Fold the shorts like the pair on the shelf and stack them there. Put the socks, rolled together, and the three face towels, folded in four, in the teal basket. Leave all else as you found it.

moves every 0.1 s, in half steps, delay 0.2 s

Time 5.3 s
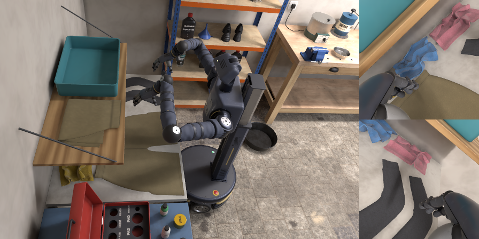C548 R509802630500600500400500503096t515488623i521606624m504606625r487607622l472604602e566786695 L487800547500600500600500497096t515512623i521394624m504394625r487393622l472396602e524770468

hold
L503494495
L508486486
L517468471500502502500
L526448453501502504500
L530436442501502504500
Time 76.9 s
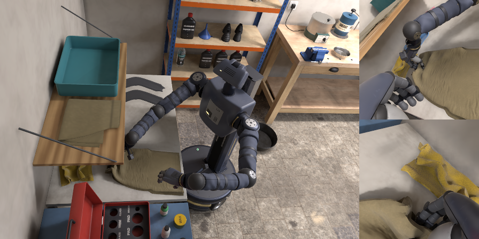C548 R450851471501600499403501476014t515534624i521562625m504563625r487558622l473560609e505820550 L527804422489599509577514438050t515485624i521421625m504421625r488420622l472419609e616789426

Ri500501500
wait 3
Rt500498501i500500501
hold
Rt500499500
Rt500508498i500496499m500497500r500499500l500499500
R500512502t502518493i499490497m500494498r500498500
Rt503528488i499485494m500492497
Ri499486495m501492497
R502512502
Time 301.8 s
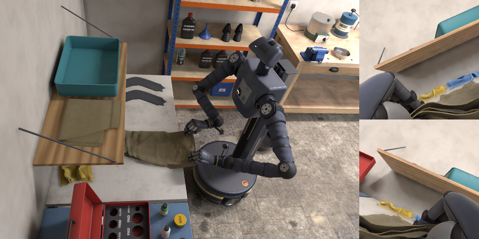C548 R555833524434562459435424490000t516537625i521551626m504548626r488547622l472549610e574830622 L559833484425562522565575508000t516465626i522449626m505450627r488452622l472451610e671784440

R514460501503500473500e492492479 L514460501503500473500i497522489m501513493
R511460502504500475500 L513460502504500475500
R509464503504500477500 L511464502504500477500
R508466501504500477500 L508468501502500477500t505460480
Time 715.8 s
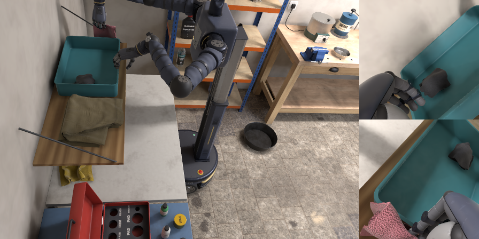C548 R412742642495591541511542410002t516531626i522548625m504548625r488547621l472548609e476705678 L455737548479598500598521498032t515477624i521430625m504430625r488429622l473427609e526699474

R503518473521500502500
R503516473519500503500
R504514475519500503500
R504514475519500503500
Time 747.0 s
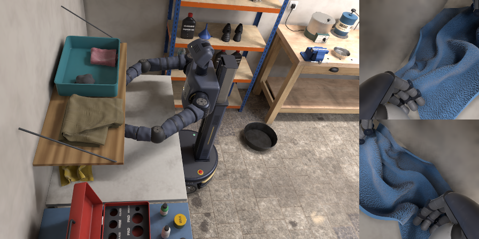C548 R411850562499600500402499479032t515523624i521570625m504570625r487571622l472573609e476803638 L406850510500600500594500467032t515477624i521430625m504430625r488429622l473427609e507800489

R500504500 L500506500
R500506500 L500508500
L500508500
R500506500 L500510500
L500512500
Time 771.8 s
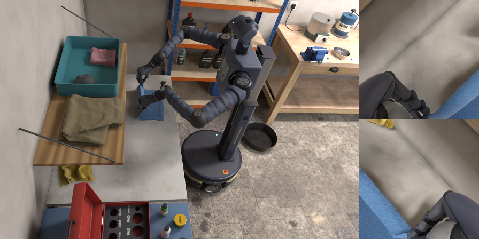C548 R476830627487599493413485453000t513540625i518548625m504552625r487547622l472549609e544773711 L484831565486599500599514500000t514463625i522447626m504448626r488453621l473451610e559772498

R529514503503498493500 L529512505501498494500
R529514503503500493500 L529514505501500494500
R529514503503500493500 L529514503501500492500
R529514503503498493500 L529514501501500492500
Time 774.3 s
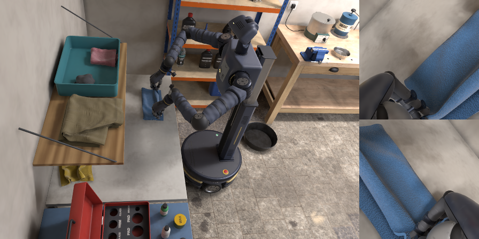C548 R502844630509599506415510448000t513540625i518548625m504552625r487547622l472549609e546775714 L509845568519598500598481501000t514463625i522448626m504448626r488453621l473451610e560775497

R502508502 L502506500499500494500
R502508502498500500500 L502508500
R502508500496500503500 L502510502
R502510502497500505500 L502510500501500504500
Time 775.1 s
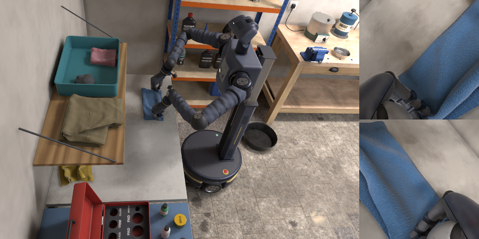C548 R503848630505600502415505447000t511541624i518548625m504551625r487547622l472549609e549778716 L510848567519598500598481501000t514463625i522448626m504448626r488453621l473451610e561777497

R500504500498500502500 L500504500501500504500
Ri496494497
L500502498
hold
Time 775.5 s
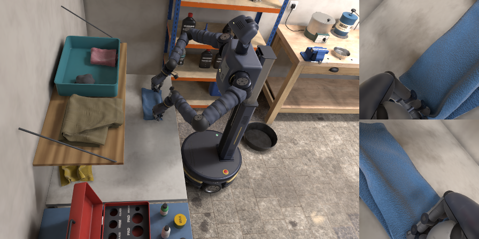C548 R503849631501600501415501447000t513545623i524542623m504552625r487547622l472549609e550779716 L510849567514599500599486501000t514463625i522448626m504448626r488453621l473451610e562778496

Ri499492496
L498498500500500498500
L498494500499500496500
L494488499500500490500
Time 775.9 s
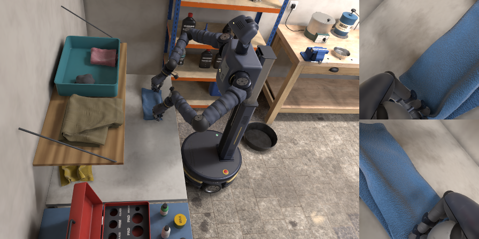C548 R503849631501600501415501447000t510546623i519543623m504553626r487547622l472548609e550779716 L510848567515599500599485501000t514463625i522448626m504448626r488453621l473451610e562777496

L494484499499500486500
L494480499499500486500e485476509
L494482499499500486500
L494484501499500484500
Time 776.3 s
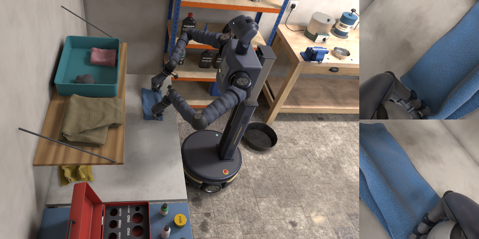C548 R503849631501600501415501447000t510545623i519543623m504553626r487547622l472548609e550779716 L509845567523597500597477501000t514463625i522448626m504448626r488453621l473451610e560774497

L496488501501500484500
L496492501501500484500
L496496499501500484500
L496500501501500482500
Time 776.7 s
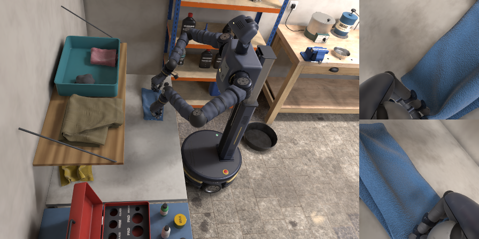C548 R503849631501600501415501447000t510545623i519543623m504553626r487547622l472548609e550779716 L508843567534594500594466501000t514463625i522448626m504448626r488453621l473451610e557772499

L498502500500500480500
L498502500500500478500
L496504501500500478500
L496506499499500482500
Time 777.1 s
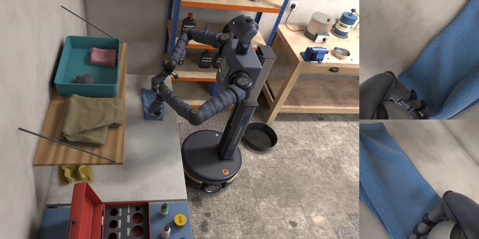C548 R503849631501600501415501447000t510545623i519543623m504553626r487547622l472548609e550779716 L508843567548588501588452501000t514463625i522448626m504448626r488453621l473451610e554772503

L498506500499500484500
L500506500500500490500
L500506500
L502508498500500498500
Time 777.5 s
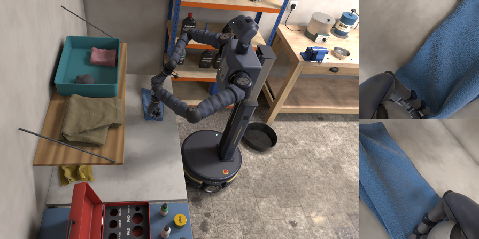C548 R503849631501600501415501447000t510545623i519543623m504553626r487547622l472548609e550779716 L508844567558582501582442501000t514463625i522448626m504448626r488453621l473451610e552773507

L502512498
L502516500
L504516501
L504512501
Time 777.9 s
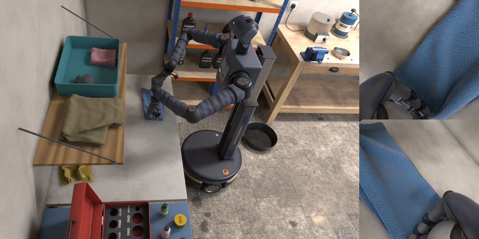C548 R503849631501600501415501447000t510545623i519543623m504553626r487547622l472548609e550779716 L508846567559581500581441501000t514463625i522448626m504448626r488453621l473451610e552774507

L502508500
L500504500
hold
hold
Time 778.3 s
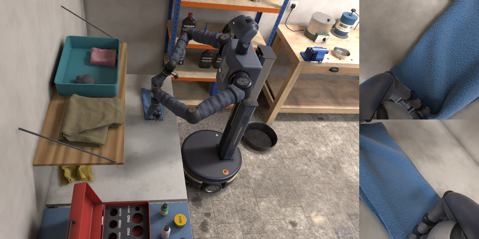C548 R503849631501600501415501447000t510545623i519543623m504553626r487547622l472548609e550779716 L509848567559581501581441501000t514463625i522448626m504448626r488453621l473451610e552775507

hold
R500494500 L502498500t503476491i498512495m500506497r500498500l499498500
R500490500 L504496499t502491496i499497500m500497499r499491501l498491501
R500488500 L506496499t501507499i499488500m500487500r499479502l498483501
R500488500l500501500e496488501 L506496501t501513499i499484499m500487499r500484500l500483500
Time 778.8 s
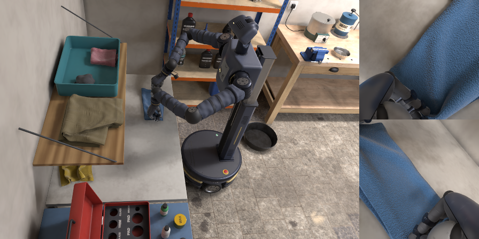C548 R503848631501600501415502447000t510545623i519543623m504553626r487547622l472548609e550778717 L509848567559581500581441501001t514462625i522447626m504447626r487451622l472449610e552775507

R500486500t506509496i501500500m500499498r500506500l499506501 L504496501t501516500i499484498m500485499r501491499
R500488500t506492501i501515503m500509500r499513500l499515501 L504496499t500510500i499491499m500492499r501494499l501494499
R500488500t505480502i502524503m500511500r499523502l500523500 L504496499t500503500m500496500l501495499
R500488500t505479502i501521502m500514500r500516500l501516499 L506496499
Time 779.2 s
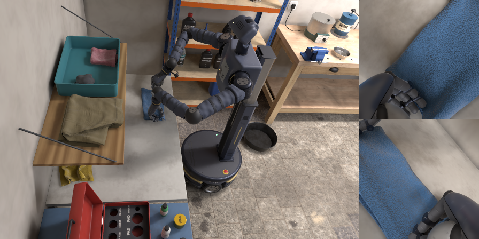C548 R503846631501600501415501447000t510546622i520546624m504556625r487552622l471554610e549776717 L510847567559581500581441501030t515476624i521430625m504431625r488434622l472432610e553775507

R500488500i500516500r501511499l501508499 L506496499r500498500
R500490500l501503499 L504498501i500501500m500501500
Ri500503500 L502498502
R500498500
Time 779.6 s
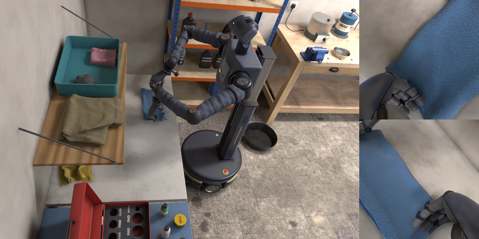C548 R503843631501600501415501447028t515525624i521568625m504569625r487569621l472570609e549775717 L511846567559581501581441501031t515476624i520430625m504430625r488430622l473428609e553775506

hold
hold
R500498498 L502496500501500504500
R500496500 L502492500499500508500e503488491
R500494500498500502500 L502484500501500514500
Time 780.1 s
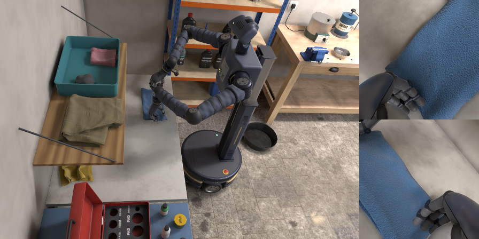C548 R502843631501600501415501447030t515525624i521569626m504569625r487570621l473572609e549775717 L511846567558582501582442501030t515476624i520430625m504431625r488430622l473428609e553775505

R502492500 L504480499502500520500
R502492500 L504478499500500522500
R500492500 L504480499500500522500
R500492500 L504484501500500522500
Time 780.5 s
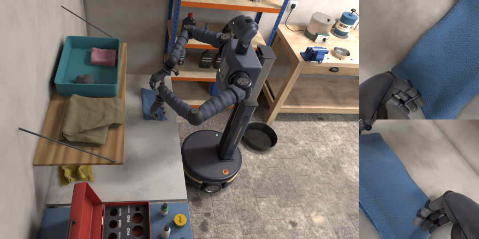C548 R503842630500600500415500447030t515525624i521569626m504569625r487570621l473572609e550775718 L511842567546589501589454501030t515476624i520430625m504431625r488430622l473428609e556772501

R502494500 L504486501500500524500
R504494497500498500500 L504486501500500524500
R504494497500496500500 L506488499500500522500
R504494497500494500500 L506490499500500522500
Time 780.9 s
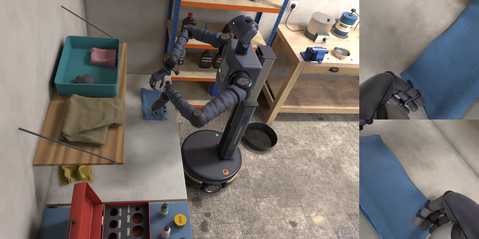C548 R503840630500600500415500447030t515525624i521569626m504569625r487570621l473572609e550774718 L512839567530595501595470501030t515476624i520430625m504431625r488430622l473428609e559771497

R506496497500494500500 L506490499500498524500
R507496495500494500500 L506492499500500524500e514502487
R507496495500492500500 L506494499498500523500e510500490
R506498497 L504496499499500516500
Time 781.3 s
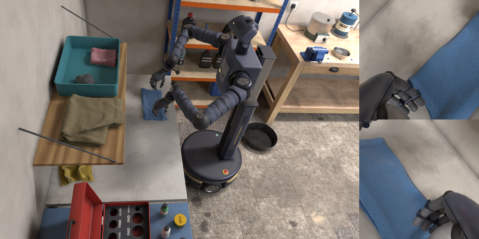C548 R504839629500600500418500443030t515525624i521569626m504569625r487570621l473572609e550774718 L512837567513599501599487501030t515476624i520430625m504431625r488430622l473428609e562771493

R504500499500496500500 L504498499500500510500
hold
hold
hold
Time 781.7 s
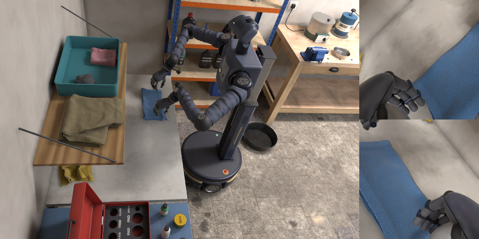C548 R505839629500600500420500440030t515525624i521569626m504569625r487570621l473572609e550773718 L513837567504600500600496501030t515476624i520430625m504431625r488430622l473428609e564772492

L502502502t500498500r500501500l500501500
L505506505500502502500t500493499i500503500m500502500
L508514509t500498500i501500500m500501500
L510520510500504502500t500493499i500503500m500502500
L512520508501504504500t500503500i500500501m500499500
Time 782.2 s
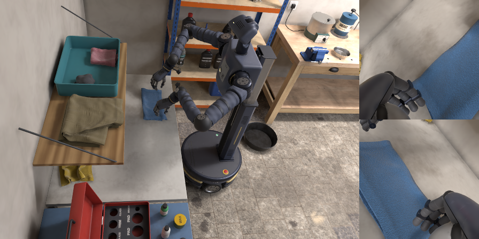C548 R505839629500600500420500440030t515525624i521569626m504569625r487570621l473572609e550773718 L513838568503600500600497500024t515471624i521432625m504432625r488431622l472429609e564773493

L511520506501504504500
L509520504499502504500t500505501i500499500m500499500
L507518503
L504518501501500504500
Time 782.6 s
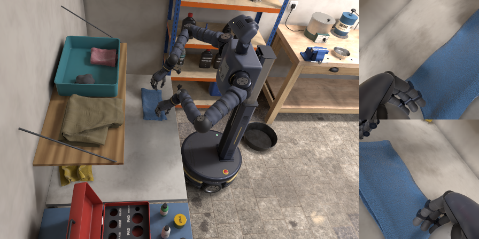C548 R505839629500600500420500440030t515525624i521569626m504569625r487570621l473572609e550773718 L515842570500600500600500498027t515474624i521432626m504431625r488431622l472429609e564776493

L504518501501500504500
L504516499501500504500
L504516499501500504500
L504514499499500504500
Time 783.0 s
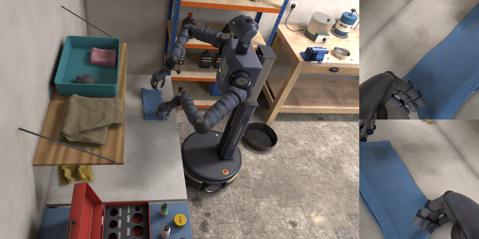C548 R505839629500600500420500440030t515525624i521569626m504569625r487570621l473572609e550773718 L516846570498600500600502498028t515475625i521432625m504431625r488431622l472429609e565779493

L502514502499500504500
L502510502
L500506500e498498500
Le496494501
